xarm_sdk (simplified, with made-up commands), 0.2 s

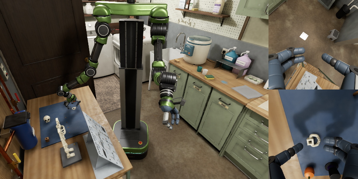R 172 -573 27, 0 0 -100, 51 -86 0, 48, tips 0 -33 129, 12 32 131, -12 32 131. L 843 250 516, 44 29 -85, 82 -52 24, 40, tips 0 29 129, 12 -28 131, -12 -28 130. Base. Camera 1363 72 1069, -83 -2 -55, -4 100 2
right.set_servo_cartesian([172.3, -572.6, 27.3, -179.9, 0.0, 30.7])
right.set_gripper_position(326)
right.move_thumb(0.0, -33.3, 129.4)
right.move_index(11.5, 32.2, 130.8)
right.move_middle(-11.5, 32.2, 131.1)
left.set_servo_cartesian([843.0, 250.3, 515.6, 164.0, -27.9, 65.4])
left.set_gripper_position(270)
left.move_thumb(0.0, 29.2, 129.3)
left.move_index(11.5, -28.0, 130.9)
left.move_middle(-11.5, -27.9, 130.5)
base.move(0.0, 0.0, 0.0)

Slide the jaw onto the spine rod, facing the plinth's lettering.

right.set_servo_cartesian([172.2, -573.4, 10.3, -180.1, -0.3, 31.1])
right.set_gripper_position(216)
right.move_thumb(0.0, -21.3, 129.4)
right.move_index(11.5, 20.2, 130.8)
right.move_middle(-11.5, 20.2, 131.1)
left.set_servo_cartesian([843.1, 250.0, 515.6, 164.0, -27.9, 65.4])
left.move_thumb(0.0, 29.2, 129.5)
left.move_index(11.5, -28.0, 130.8)
left.move_middle(-11.5, -28.0, 130.7)
